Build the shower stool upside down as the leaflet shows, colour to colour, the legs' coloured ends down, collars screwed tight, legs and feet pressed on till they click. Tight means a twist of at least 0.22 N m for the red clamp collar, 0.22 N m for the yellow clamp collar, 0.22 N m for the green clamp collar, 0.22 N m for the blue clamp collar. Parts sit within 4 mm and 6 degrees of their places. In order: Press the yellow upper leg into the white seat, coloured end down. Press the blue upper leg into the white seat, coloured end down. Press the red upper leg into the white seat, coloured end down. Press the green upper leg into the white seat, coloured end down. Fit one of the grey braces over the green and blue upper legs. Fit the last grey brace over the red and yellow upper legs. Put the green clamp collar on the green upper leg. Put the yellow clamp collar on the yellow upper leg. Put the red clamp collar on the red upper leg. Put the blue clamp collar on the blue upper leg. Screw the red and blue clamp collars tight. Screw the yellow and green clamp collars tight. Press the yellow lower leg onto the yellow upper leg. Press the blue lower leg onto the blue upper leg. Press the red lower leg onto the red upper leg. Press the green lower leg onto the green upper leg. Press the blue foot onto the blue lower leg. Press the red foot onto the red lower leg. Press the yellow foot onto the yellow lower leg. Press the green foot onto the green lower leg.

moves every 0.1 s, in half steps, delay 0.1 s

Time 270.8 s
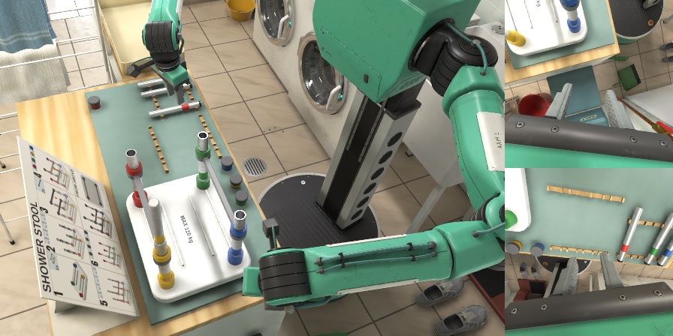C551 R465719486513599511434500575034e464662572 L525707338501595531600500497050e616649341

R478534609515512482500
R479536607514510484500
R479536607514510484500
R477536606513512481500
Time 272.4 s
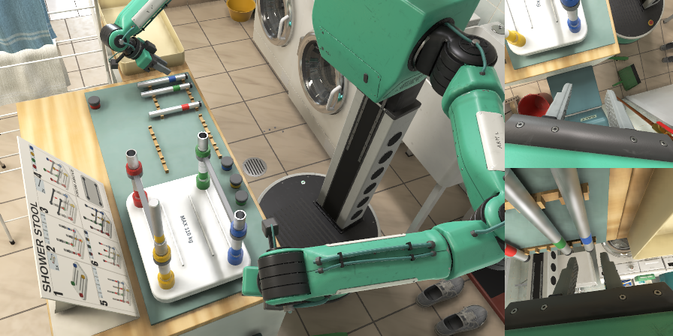C551 R449749552565571527460502592034e476668594 L525707338501595531600500497050e616649341

R504498501
R502504501
R500534500e491514478
R501564498e489530465
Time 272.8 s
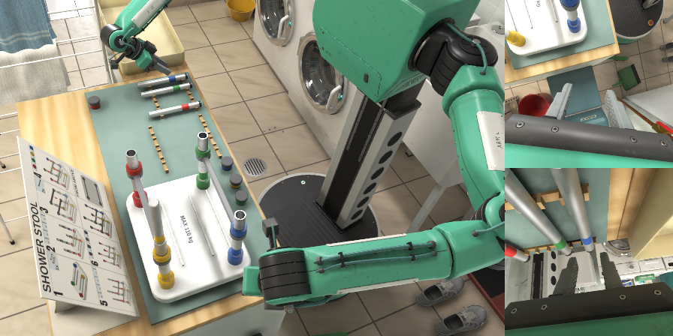C551 R449750552565571527460502592034e476669594 L525707338501595531600500497050e616649341

R501566498e489534463
R503548499
R502522501
hold
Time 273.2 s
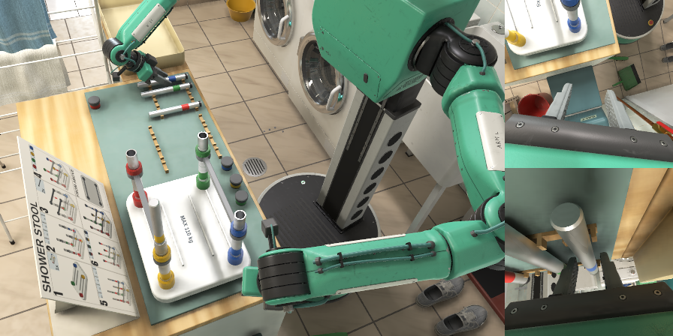C551 R449762552566570527460502592034e474674588 L525707338501595531600500497050e616649341

hold
hold
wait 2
R503498497
hold
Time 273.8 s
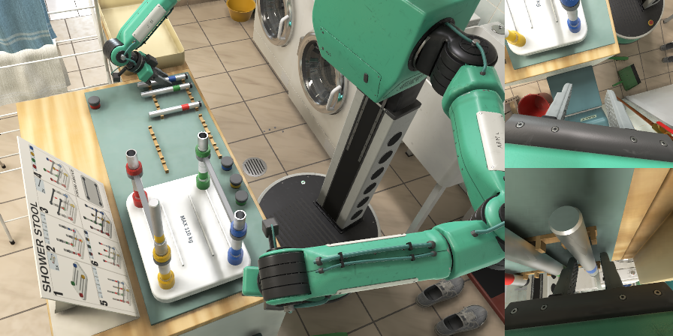C551 R449763552565571527460502592034e474674588 L525707338501595531600500497050e616649341

R503498497
hold
hold
hold
R502498501500500500466
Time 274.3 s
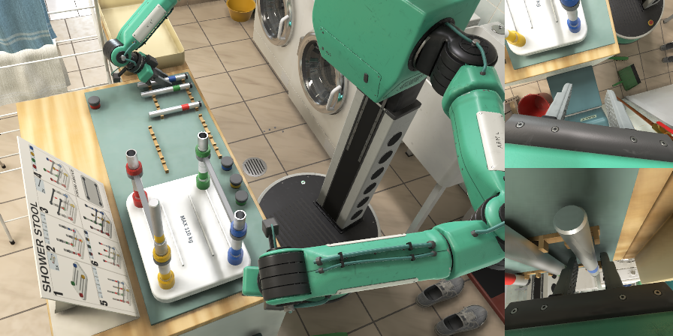C551 R449763551565571527460502592034e474674588 L525707338501595531600500497050e616649341

hold
hold
hold
R506492496499496504500
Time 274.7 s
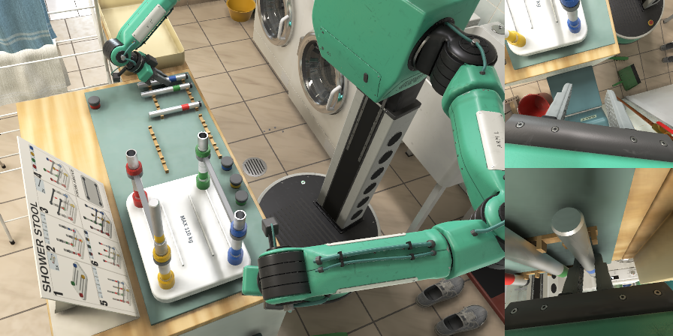C551 R449762552565571527460502592017e474674588 L525707338501595531600500497050e616649341

R506478494496490513500
R513462485492482518500
R520448477489478520500
R526436466487482519500
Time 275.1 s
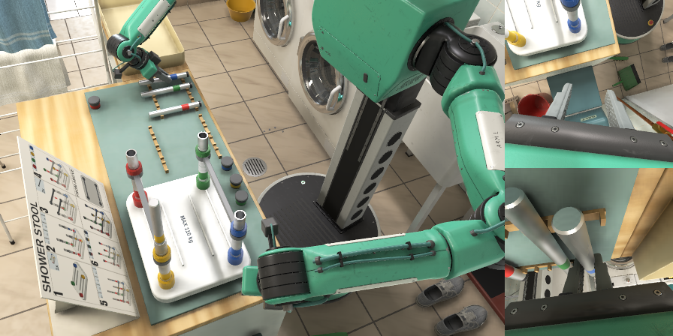C551 R451758550556577530452501588017e475670593 L525707338501595531600500497050e616649341

R534426454487482519500
R541424440487482519500
R546430427487482519500
R546436418486482516500
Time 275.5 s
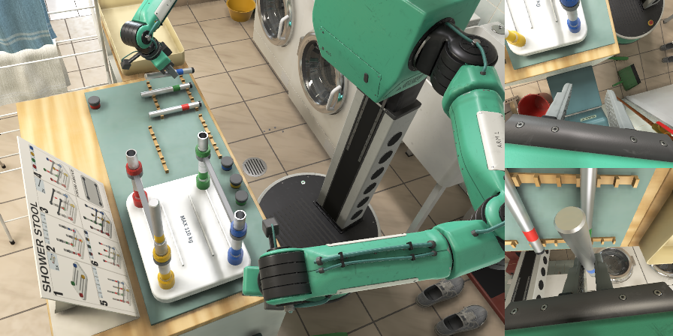C551 R458743539540587529441501581017e478663600 L525707338501595531600500497050e616649341

R546442412486480516500
R545446410486480516500
R546448408484482516500e476496465
R545450403482482515500
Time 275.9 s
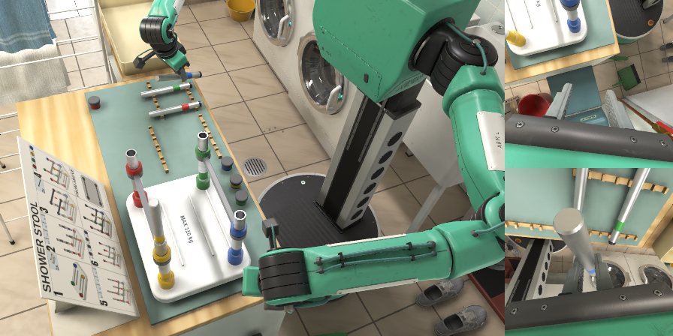C551 R467732521525594525430500571016e476661598 L525707338501595531600500497050e616649341

R543452403482482515500
R544454401483482513500
R542454400483482513500
R542456398481480513500
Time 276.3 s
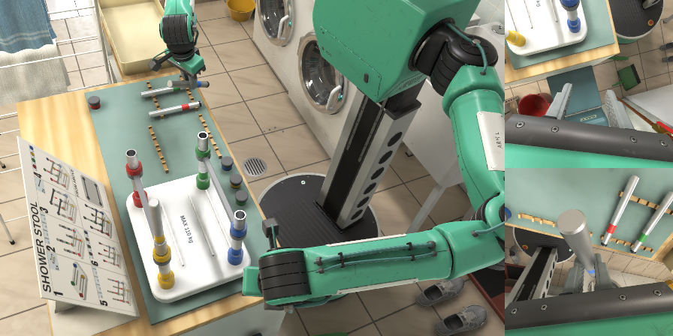C551 R476722501512598515421500562016e470662588 L525707338501595531600500497050e616649341

R540456398481480513500
R540456398481482513500
R540458398479482512500
R539458395479482512500
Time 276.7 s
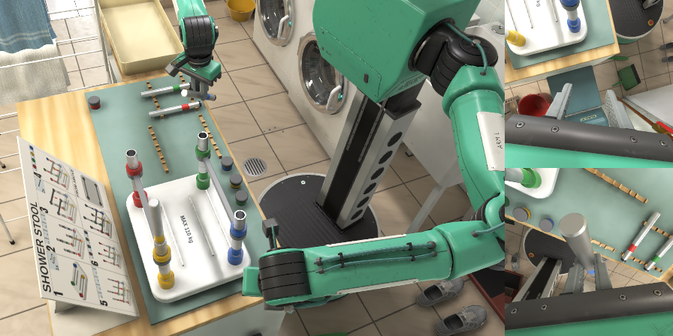C551 R484713480501600503413500550016e464664571 L525707338501595531600500497050e616649341

R539458395480480510500e481492405
R538460392478480509500e487494407
R538460392478482509500e491494408
R538460392478482509500e497500408
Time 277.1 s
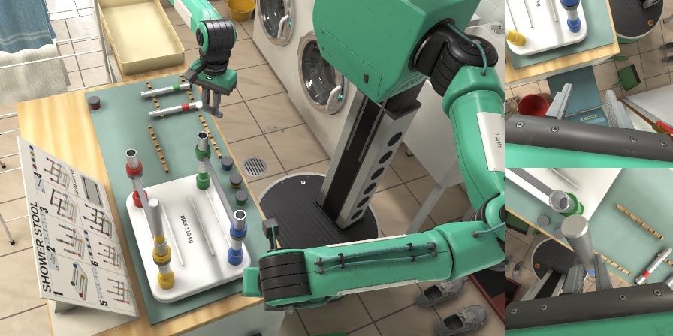C551 R492705457495599488407500538015e461663552 L525707338501595531600500497050e616649341

R536460392477480507500e503500410
R534462391477480505500e505496415
R534462393477482505500e508496418
R534462391477482507500
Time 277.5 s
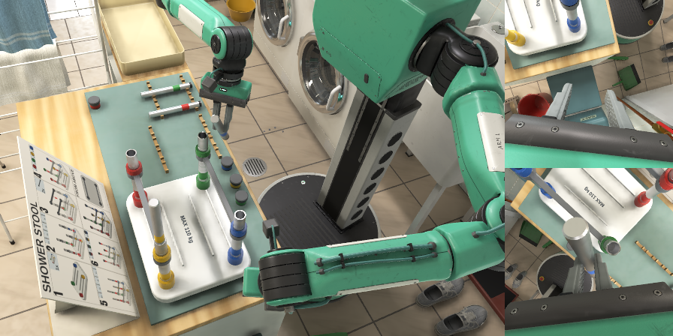C551 R499698434492596472403499524014e461662533 L525708338501595531600500497050e616649341

R534464391475482504500
R530466390475480504500
R527466389476482503500
R524470390476482503500
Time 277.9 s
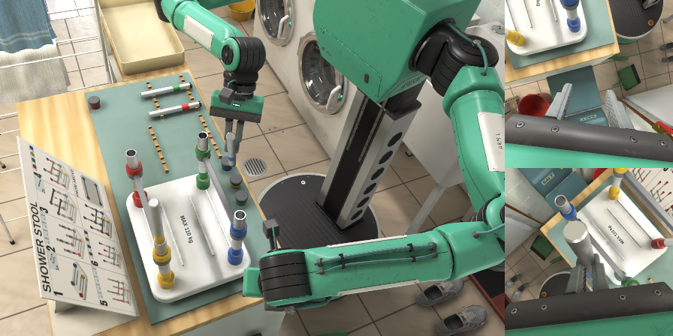C551 R506691411494590456401499511009e464661516 L525708338501595531600500497050e616648341

R520476391474482502500
R515484399475480500500
R510490413475480500500e524528460
R506494432475482500500
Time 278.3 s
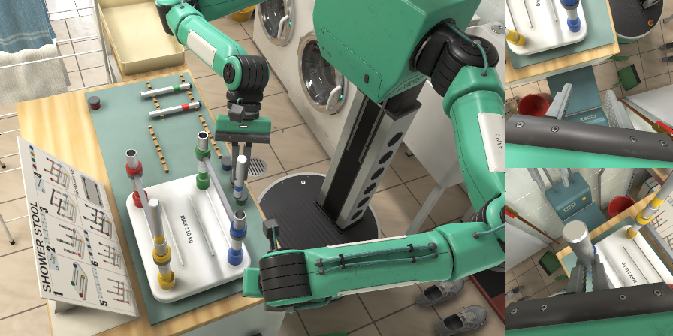C551 R510686388501581442400499498010e469661503 L525708338501595531600500497050e616648341

R501498452475482498500
R499498472480486497500
hold
R498500499496498501500
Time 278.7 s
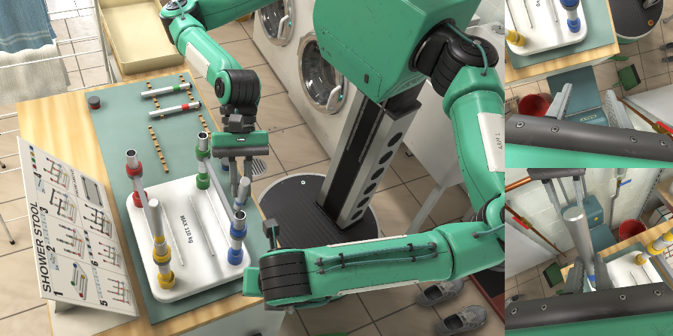C551 R511686379509572431401500486017e471667501 L525707338501595531600500497050e616648341

hold
hold
R498478499
R497458497498502499500
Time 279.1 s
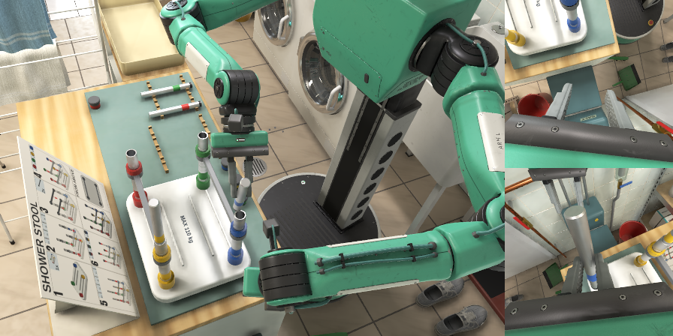C551 R511686378509572431401499486019e471667501 L525707338501595531600500497050e616649341

R499462502490502499500
R502484507480500497500
R501496509472500497500
R499498508470500496500
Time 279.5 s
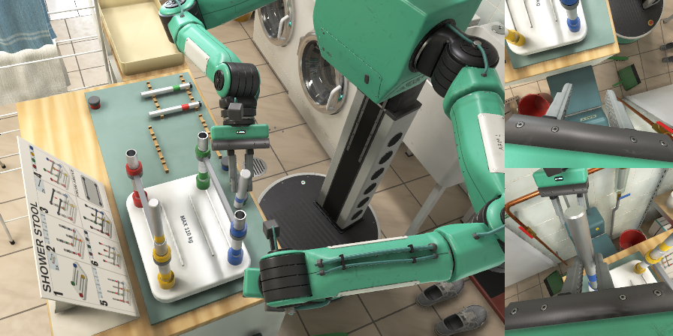C551 R511680378510565425401499486019e471667502 L525708337501595531600500497050e616649341

R500498506470500496500
R503498505472500497500
R503498505481500500500
hold
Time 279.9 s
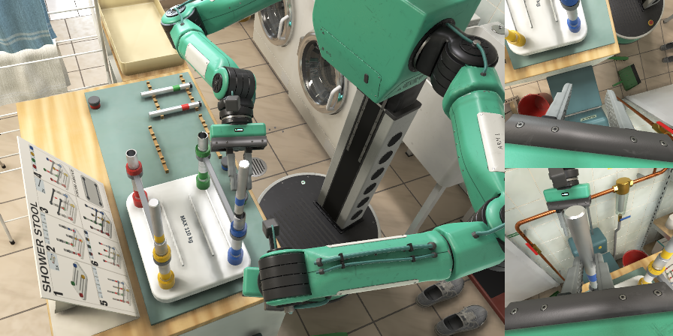C551 R511680378511548413401499487019e471677509 L525707338501595531600500497050e616648341

hold
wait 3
R500498506
hold
hold
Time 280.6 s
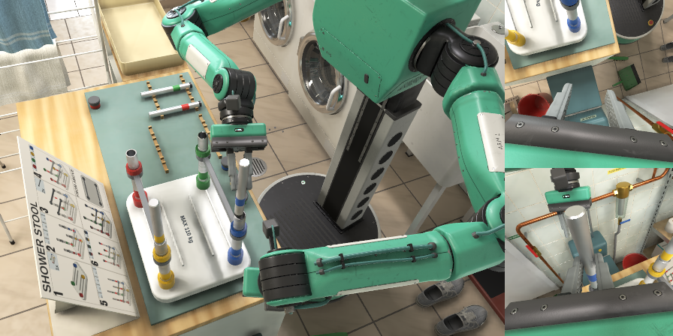C551 R511680379511547412401498487019e471678510 L525708338501595531600500497050e616649341

hold
R504502506
R508506507
R506508506
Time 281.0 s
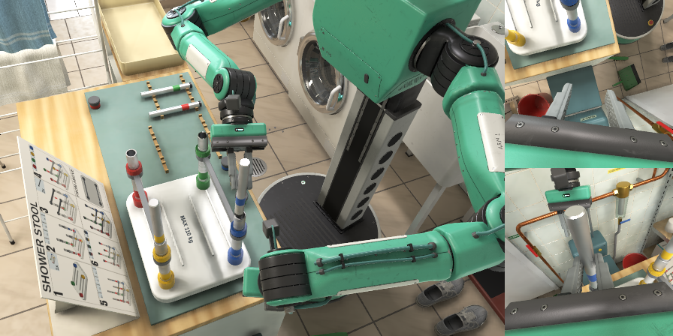C551 R511681379511547412401498487019e471679511 L525708338501595531600500497050e616649341

R503506505
R501508504
R501510504
R501508503
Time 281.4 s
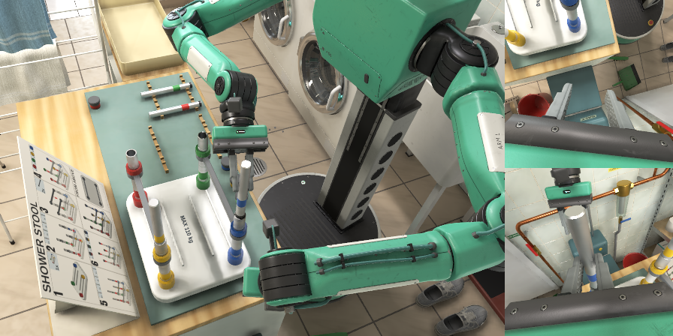C551 R512683379511547412401498487019e471680511 L525707338501595531600500497050e616649341

hold
hold
hold
R503514505
R503530505
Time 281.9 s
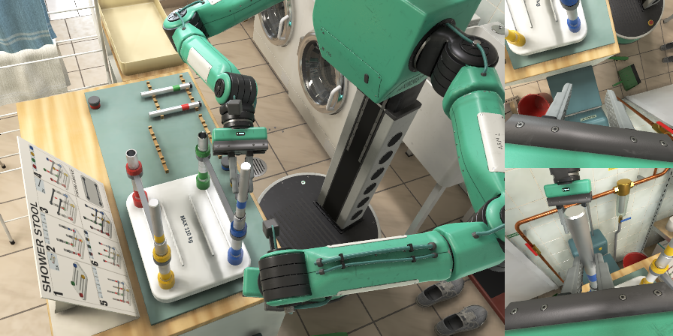C551 R512684379511547412401498487019e471681511 L525707338501595531600500497050e616649341

R501540504
R499534502e503510505
R501532504e498500506
R501526504e496496505
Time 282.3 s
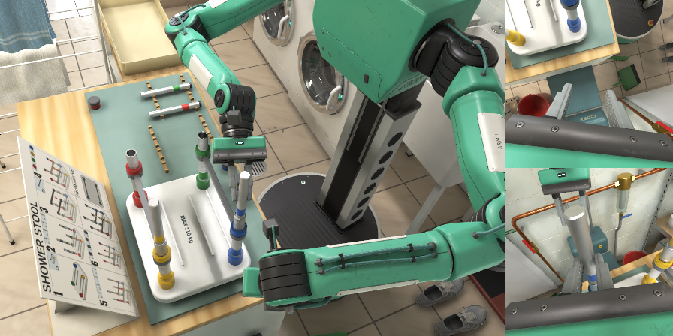C551 R512692379511547412401499487019e472684513 L525708338501595531600500497050e616649341

R501526504e499500504
R501532503
R501532504
R501530503
